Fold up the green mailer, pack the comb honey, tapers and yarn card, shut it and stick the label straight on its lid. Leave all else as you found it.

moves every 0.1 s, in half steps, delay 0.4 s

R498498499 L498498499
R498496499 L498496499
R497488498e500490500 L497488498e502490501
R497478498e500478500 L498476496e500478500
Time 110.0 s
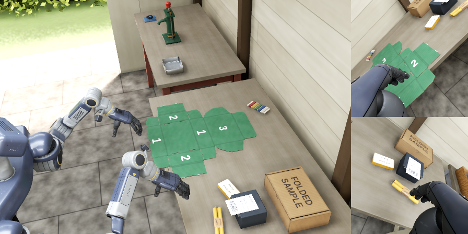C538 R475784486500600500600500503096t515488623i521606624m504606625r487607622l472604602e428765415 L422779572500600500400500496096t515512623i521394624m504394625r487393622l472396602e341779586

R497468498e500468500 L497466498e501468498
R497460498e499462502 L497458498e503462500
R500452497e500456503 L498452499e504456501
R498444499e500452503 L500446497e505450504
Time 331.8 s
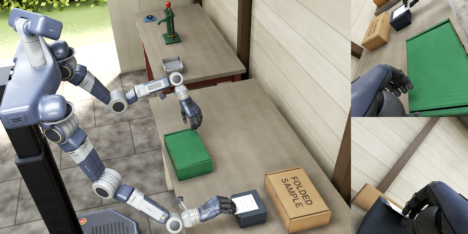C538 R532809485584550519549413512000t515541624i521555625m504556625r488553622l473553609e413772491 L493797603496600506441493581045t515483624i521423626m504423626r488423622l473420609e410760609

hold
Ri500490496r501496498
hold
R497492500
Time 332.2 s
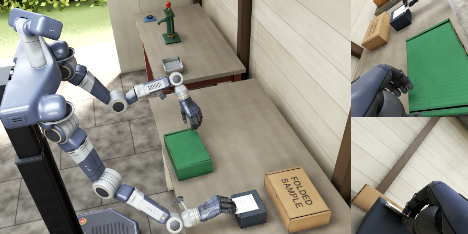C538 R532809485585550519548413512000t515542623i520555625m504555625r487553622l473552609e413772491 L493797603496600506441493581045t515483624i521423626m504423626r488423622l473420609e410760609

R497474500
R497442500
R496410502e466514511
R486398514i499490496m500495498r500501501l500499500
R478406534
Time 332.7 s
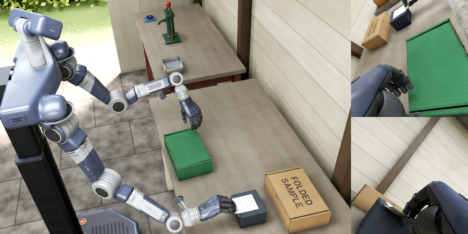C538 R532807485584550519549414512000t515542623i521554625m504554625r488552621l473552609e411773491 L494797603496600506441493581045t515483624i521423626m504423626r488423622l473420609e410760609

R467438558500498500500
R455470579
R446490590500498497500
R445496591500498497500
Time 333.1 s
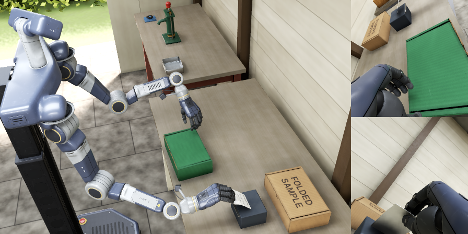C538 R530790487584551519549414512000t515543623i521553625m504554625r488550621l473552609e404775493 L493797603496600506441493581045t515483624i521423626m504423626r488423622l473420609e410760609

R446498590
R446500590500498500500
R446500590
R447500588501498498500
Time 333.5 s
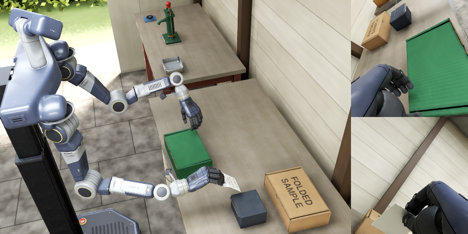C538 R521784504584550520549414512000t515543623i520553625m504554625r488551621l473551609e391778497 L494797603496600506441493581045t515483624i521423626m504423626r488423622l473420609e410760609

R450500585
R452500579500498500500
R452500579
R451498581
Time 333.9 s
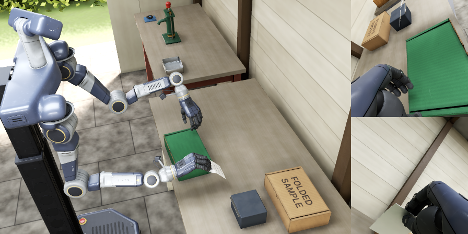C538 R509784524584550521549414513000t515543623i520553625m504554625r488551621l473551609e379779500 L493797603496600506441493581045t515483624i521423626m504423626r488423622l473420609e410760609

R450498585500498500500
R448500587e487498510
R447500588
R447502588
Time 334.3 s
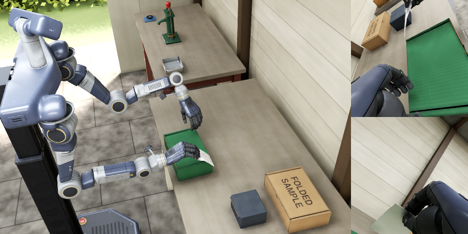C538 R497784544583550522549414513000t515543623i520553625m504554625r488551621l473551609e371778499 L493797603496600506441493581045t515483624i521423626m504423626r488423622l473420609e410760609

R449516582498498499500
R461540561
R474554538500496500500
R490548515500498500500
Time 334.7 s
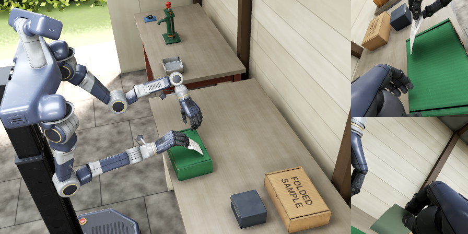C538 R487785561583551523549414513000t515543623i520553625m504554625r488551621l473551609e368777500 L493797603496600506441493581045t515483624i521423626m504423626r488423622l473420609e410760609

R496532502
R498514499
hold
hold
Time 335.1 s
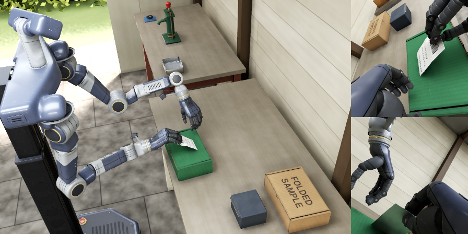C538 R481794573583550524548414515000t515543623i520553625m504554625r488551621l473551609e376778497 L493797603496600506441493581045t515483624i521423626m504423626r488423622l473420609e410760609

hold
R497500498
hold
R498506499
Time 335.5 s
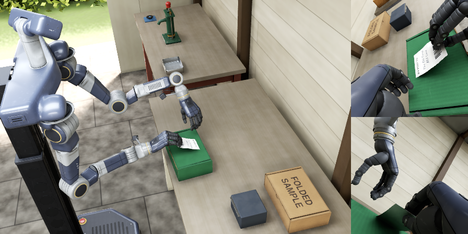C538 R481796573583550524548414515000t515543623i520553625m504554625r488551621l473551609e377779497 L493797603496600506441493581045t515483624i521423626m504423626r488423622l473420609e410760609

R498514499
R496520499
R497520498
R498510499
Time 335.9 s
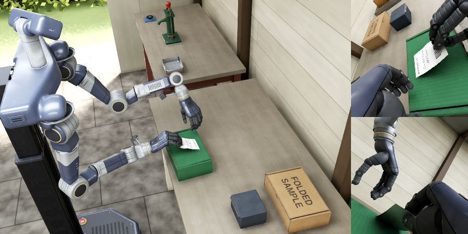C538 R480797573583550524548414515000t515543623i520553625m504554625r488551621l473551609e376778497 L493797603496600506441493581045t515483624i521423626m504423626r488423622l473420609e410760609

R498502499
hold
hold
hold
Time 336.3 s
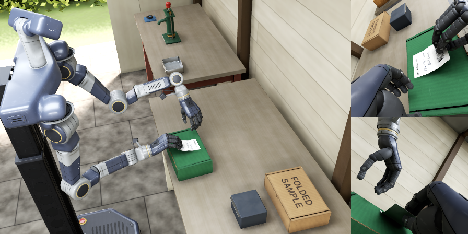C538 R480801573583550524548414515000t515543623i520553625m504554625r488551621l473551609e379779496 L493797603496600506441493581045t515483624i521423626m504423626r488423622l473420609e410760609

hold
R497498498
R495498496t502511496m500495497r500499500
hold
hold
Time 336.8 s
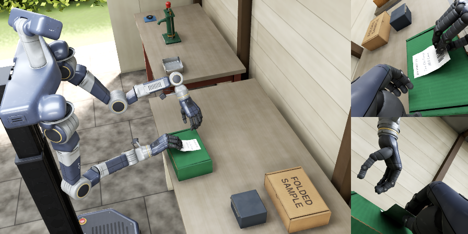C538 R480801573583550524548414515000t515543623i520553625m504554625r488551621l473551609e379779496 L493797603496600506441493581045t515483624i521423626m504423626r488423622l473420609e410760609

hold
L500504464
L502510430
L501520419
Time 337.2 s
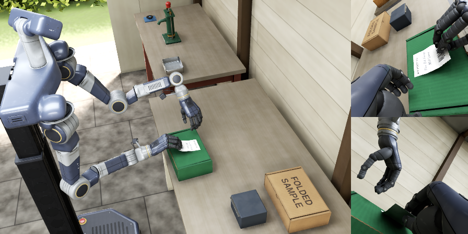C538 R480801572583550524548414515000t515543623i520553625m503553625r488550621l473551609e378779496 L493797603496600506441493581045t515483624i521423626m504423626r488423622l473420609e410760609

L501526429
L501532457
Rt502509497i500492497m501496498r500499500 L498532486498498499500
Rt501503499i500497499m500499499 L497520500
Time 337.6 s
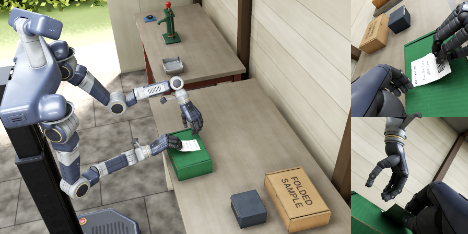C538 R480801572583550524548414515000t515543623i520553625m503553625r488550621l473551609e378779496 L494799593496600506441493581045t515483624i521423626m504423626r488423622l473420609e410761606

Rt500499500i500501500m500501500r500501500l500501500
Rt500498500i500502500m500502500r500503500l500503500 Lm500499500
Rt500497500i500504500m500503500r500505500l500504500
Rt500496500i500505500m500505500r500505500l500505500 Li500499500
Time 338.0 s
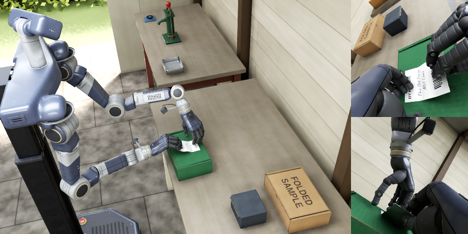C538 R480801572583550524548414515000t515542623i521553625m504553625r488549621l473551609e378779496 L495804586496600505441494580044t515483624i521424626m504424625r488423622l473420609e408762603

Rt500485500i500512500m500512500r500516500l500517500
Rt500478500i500514500m500513500r500514500l499514501
Rt500478500m500512501l500514500 Lm500498501
Rt500484500i500506501r500508501l500508500
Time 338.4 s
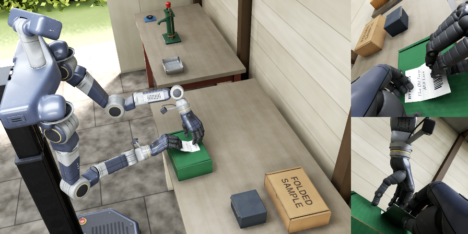C538 R480801572583550524548414515003t515539623i521557625m503557625r488554621l473555609e378779496 L495805586497600505441494580044t515483624i521424625m504424625r488423622l473420609e408762603

Rt499491499 Lm499498501
R496500499t499493500i500501500 Li500498500
Rt498494500m501500500
Rt498495501
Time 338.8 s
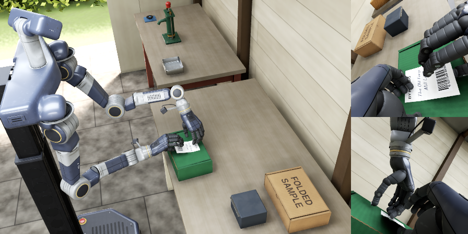C538 R480801572583550524548413514037t516519624i521571625m503571625r488569621l473573610e379779496 L495805586497600504441494580044t515483624i521424625m504424625r488423622l473420609e408762603

Rt498496501 Lm500498501
Rt498497501
Rt498497501 Lm500498501
R496502499t498498501
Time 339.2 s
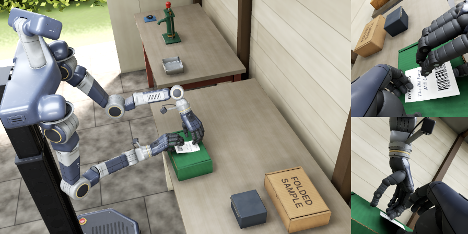C538 R480800572583550524548413514040t516517623i521572625m504572626r488572622l473575610e379779496 L495805586497600505441494580044t515483624i521423625m504424625r488423622l473420609e408762603

R484500495 Lm500497501
R469496491t499498500
R458494489t498498500
R453494488t499500500i500496500m500495500r500495500l500497500 Lm499498501
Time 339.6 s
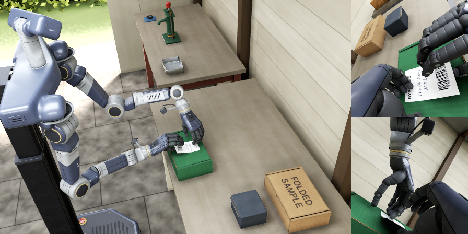C538 R480801572583550524548413515038t515518624i521572625m504572626r488572622l473575610e378779496 L495805586497600505441494580045t515483624i521423625m504423625r488423622l473420609e408762603

R441502484t501502500r500494500l500496500
R432514479i500496500m500495500 L497506500
R442536487t501503500i501500500m500499500l500496500
R467556499t501509499i500498500m500499500r500499500 Lm500499501
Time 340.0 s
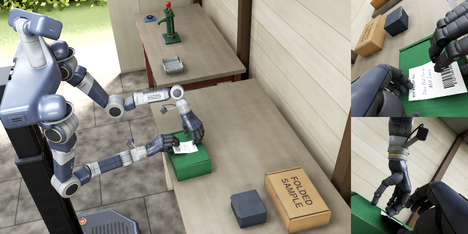C538 R472800570583550524548414515038t514518625i521571625m504571626r488571622l473574610e365777500 L495805586497600505441494580046t515483624i521423625m504422625r488423622l473420609e408762603

R494572511t500505500i500497500m500499500 Li500500501
R513570516t500506500 L493506499
R514544508t500504499m500498499 L467506494m500499501
R504516501t501512497i500495499m500496499 L436508484
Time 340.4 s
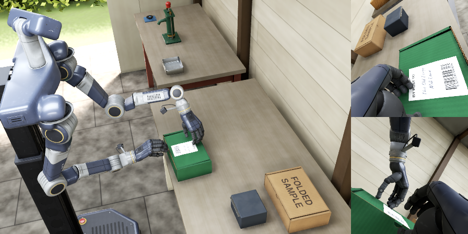C538 R461805567583550524548414515032t515520625i521568625m504567626r488567622l473570610e356774499 L495805586497600505440494580045t515483624i521423625m504422625r488423622l473420609e408762602

Rt500501500i500501500m500501500 L415510475502502504500
Ri500505501m499504502 L404512469m505508499
Ri501507502m499508503 L401514467i500501499m510517499
Ri501509503r499507502 L409514463m516528498
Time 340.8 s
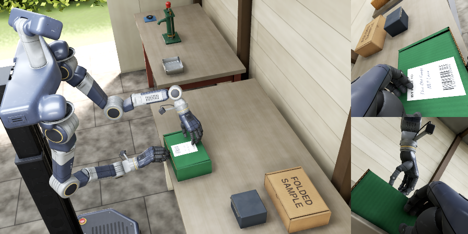C538 R463817570583550524548413514016t516530623i521561624m504562623r488565622l473569610e367777499 L491804585499600505439495579049t515483624i521423626m499415627r488423622l473420609e403766602

R527502498i501509503m500512505 L452508461m519540498
Ri500507502m500512505r499511503 L504502470m517544498
Rm500506503r500503501 L565486493m503514497
Ri500499499r500499500 L580490500m499496501
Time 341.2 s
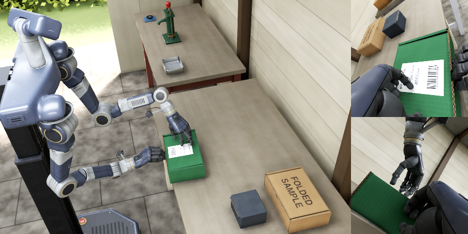C538 R459817570584549523547413514015t515529624i521561624m504557621r488558619l473568609e365777499 L479803582502600506435497576063t515483624i521423626m486387623r487423622l473420609e392772601

Ri500497499m500502501 L579494504m498492502e575452493
Ri500497499 L573498505m498493502
Rm500500499 L549508503
Rm500498499 L516516503
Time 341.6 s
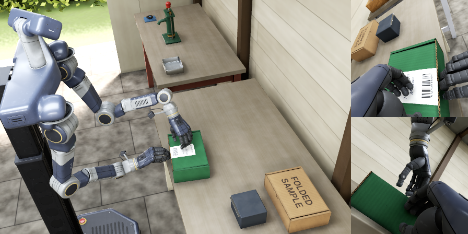C538 R463817569583550523548413514025t515528624i521569627m504567626r487568622l473568610e367777499 L483803577496600506440493580040t515483624i521424625m506431623r488423622l473420609e396770600

Rm500497499 L472514493
L438506484
L421508477
L415510475
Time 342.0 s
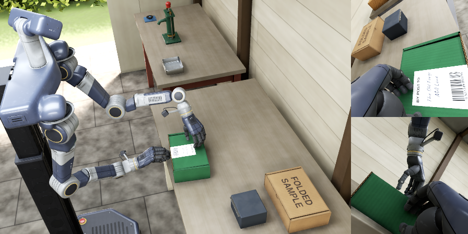C538 R463817570583550524548414515024t515528624i521566625m504568626r487566622l473568610e367777499 L496804578495600506441493580044t515483624i521424625m504423625r488423622l473420609e410761600

L415510475m502504500
Rm500503501r500502501 L425508478m501501500
L452506487
L479506494i501499501m501500501
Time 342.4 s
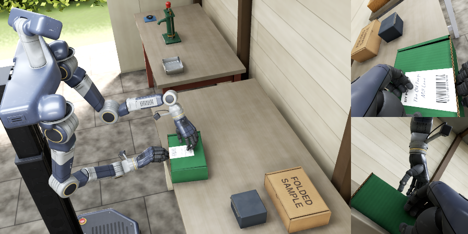C538 R462817570583550524548414515021t515528624i521566625m504563625r487564621l473568610e366777499 L485805575497600505440494580045t515483624i521424625m503422625r488423622l473420609e401767599

Rm500503501r500503501
Rm500504501
R501498498 L493504499m500499500
R495486493 L493492499i500498500
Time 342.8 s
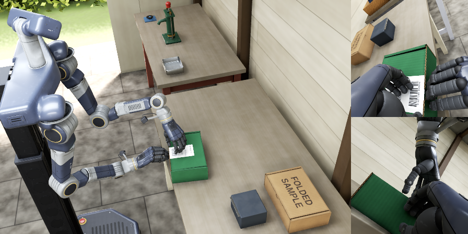C538 R462817570583550524548414515021t515528624i521566625m504564625r488565621l473568610e367777499 L473805572497600505440494580044t515483624i521424625m504424625r488423622l473420609e389773599

R488474486 L499482502m500498500
R490464474502502501500 L527480508
R496460466502504501500m500499500r500499499 L549486516500504500500i500501500m499500500
R511470470499514502500m500498499 L547496518500514500500
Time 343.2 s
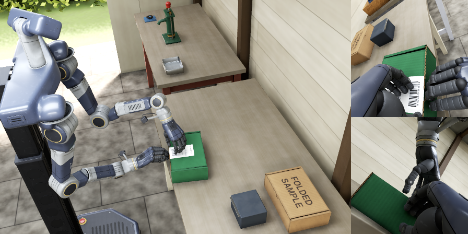C538 R462817570583550524548414515022t515528624i521566625m504565625r488566622l473568610e367777499 L473805572496600505441494580044t515483624i521423626m505424625r488423622l473420609e389773599

R519484482498524503500 L533504513500524500500
R519504492499526504500 L519516508500526500500
R511518499500520503500 L510520503501520498500
R506516499 L503514500501510498500
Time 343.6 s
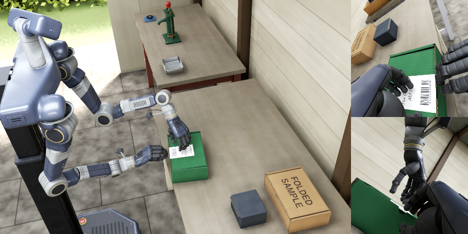C538 R461809564583551522549414513023t515528624i521566625m504567626r488567622l473568610e357774499 L480802574496600505443493582045t515483624i521423626m504423625r488423622l473420609e395770599

R501506498500504500500 L500506500500504500500
L507506501m500499500
L517506501
Ri500498500m500498500 L523504503i499498500m500498501
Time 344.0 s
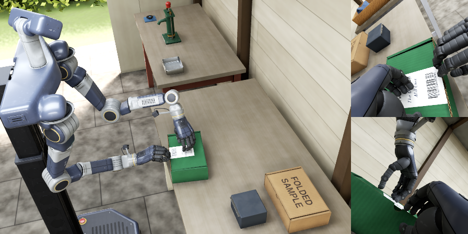C538 R465811562585553507552415505023t515528624i521566625m504566625r488566621l473568610e359775505 L484805575497600506457493590044t515483624i521424626m504424625r488423622l473420609e403766600

L523504503i499497500
L523504503m500498501
Rm500498500 L520504503i499497500m500497501
Ri499497499
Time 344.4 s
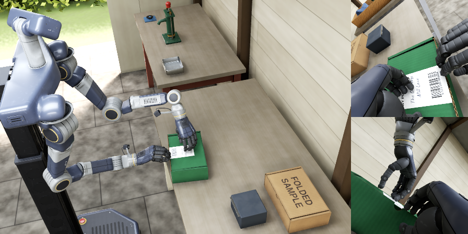C538 R465811562585553507553415505023t515528624i521567625m504567625r488566621l473568610e359775505 L487805575497600506458494591043t515483624i522425625m504424625r488423622l473420609e405764600

hold
Rm500498500 Lm500496501
Li500499500
Rm500497500 L498504499
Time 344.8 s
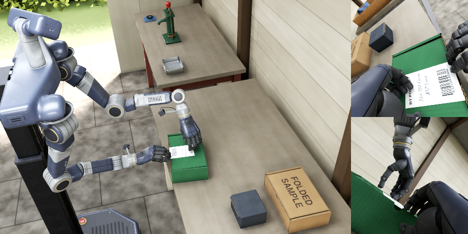C538 R465811562585553507552415505023t515528624i521566626m504566625r488566621l473568610e359775505 L491805576497600506458494591044t515483624i521423625m504424625r488423622l473420609e410761600

Ri500497500 L494496498506498502500
L484488495510498503500
L462490493i501501500
Rm500498499 L448498494m500502499
R497506498i501498499 L458510497
R498510499 L483516499i500501500
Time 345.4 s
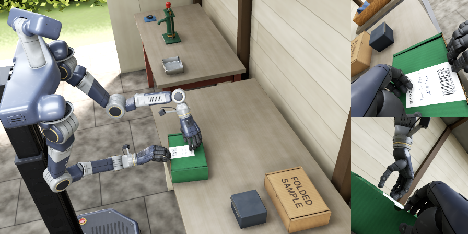C538 R465811562585553507552415505022t515528624i521566625m504566626r488566621l473568610e359775505 L491804576497600507458492590046t515483624i520422625m504422625r488423622l473420609e410761600

R500512497 L498518499m500501500
R500512497 L500518500
Ri499496499 L499518502
Ri499495499m501495498 Li499498501
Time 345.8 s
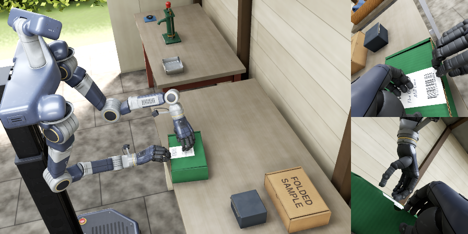C538 R465811562585553507552415505022t515528624i521566626m504566626r488566621l473568610e359775505 L483804575496599510457489590046t515483624i521423625m504422625r488423622l473420609e403766600

Ri499494499 L505516504i499497501m499498501
L515516504m499497501
Rm500494498 L521516506i499496502m499496502
Ri499493499 L522516508i499494501m500496502
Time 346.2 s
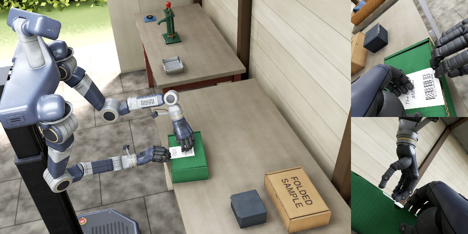C538 R465811562585552507552415505024t515528624i522567626m504567626r488566621l473568610e360775505 L483805575497600509457491590043t515483624i521425624m504425624r488423622l473420609e403766600

L522516505i499493501m500496502
Rm499493498 L522516505i499492501m500495502
Ri500492498 Li499492501
L506516505i499491501m499494502
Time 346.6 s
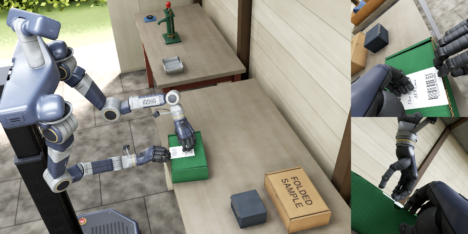C538 R465811562585552507552415505024t515528624i521567626m505567625r488566621l473568610e360775505 L485805575496600509458491590042t515483624i521427625m504425624r488423622l473420609e405764600

hold
Ri500492498m501493499 Li499492501m499494502
hold
hold
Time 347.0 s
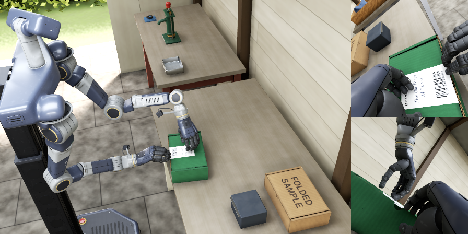C538 R465811562585552507552415505023t515528624i521566626m503566625r488566621l473568610e360775505 L489805575497600509458491590043t515483624i521425625m504425625r488423622l473420609e408762600

R500512500m500493498
Ri499492498 Li500497500
Li500498500
Li500499500m500497501
R498510499m500493497 Li500500501
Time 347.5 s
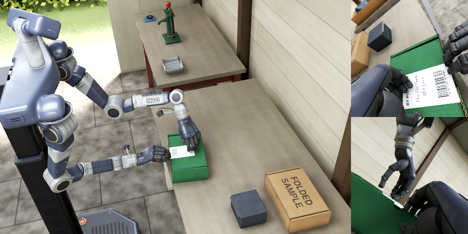C538 R465811562585552507552414504022t515528624i521566626m504566626r488566621l473568610e360775505 L489804575497600508458491590047t515483624i520420626m504422626r488423622l473420609e408762600

R497500500 L497508500i500501500
R491486498t500496500i500497498m500498498r500504500l500504500 L490496500m500498501
R469466488t500488500i500508499m501505499r500511500l500512500 L466486498i500502499
R449446474t500480500i500522500m500522501r500518500l500520500 L437480496i500502500
R448442450t500481500i500525501m500521502r500515501l500517499 L421486493i500502500m500502499
R463450432i500517501m500518501r500513500 L424498493m500503499
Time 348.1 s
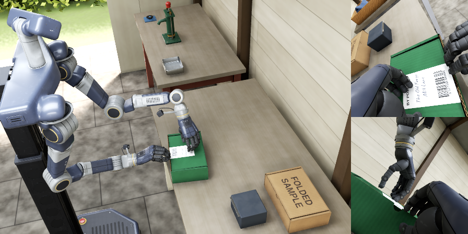C538 R465810562585553506553415505019t515527624i521561624m504562624r488567621l473569610e358774505 L489804576496600509457490590047t515483624i521420626m504421626r488423622l473420609e408762600

R480462420t500494500m500509500l500503499 L447518496
R489470414 L471532497500500503500
R489470414r500501500 L488524498
R487470420
